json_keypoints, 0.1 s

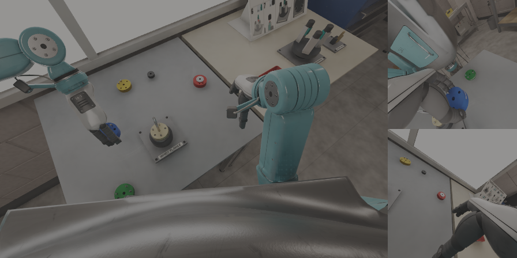R 380 -156 961, -1 0 -100, 100 0 -1, 96, tips 15 -12 123, 21 106 124, 4 106 125. L 346 217 936, 0 1 -100, 83 55 1, 51, tips 16 -15 124, 22 -80 125, 4 -80 125. Base. Camera 125 -6 1357, 44 -4 -90, -9 -100 0
{"right": {"points": [380.9, -155.9, 1081.0, 322.1, -155.7, 961.4, 438.1, -155.7, 960.6], "thumb": [15.0, -12.0, 123.1], "index": [21.2, 105.6, 124.3], "middle": [4.0, 106.3, 125.3]}, "left": {"points": [345.6, 215.9, 1056.2, 375.5, 236.3, 936.4, 316.6, 197.3, 935.9], "thumb": [15.5, -14.7, 124.3], "index": [21.7, -80.3, 125.3], "middle": [3.9, -80.3, 125.1]}, "base": [0.0, 0.0, 0.000]}

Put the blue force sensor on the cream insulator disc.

{"right": {"points": [380.8, -155.9, 1081.0, 322.0, -155.7, 961.4, 438.0, -155.7, 960.6]}, "left": {"points": [352.0, 187.0, 1082.6, 369.4, 208.5, 962.7, 335.2, 165.2, 962.6], "thumb": [17.3, -37.4, 119.9], "index": [20.7, -64.8, 123.2], "middle": [4.5, -72.0, 123.3]}, "base": [-0.1, -0.1, 0.000]}
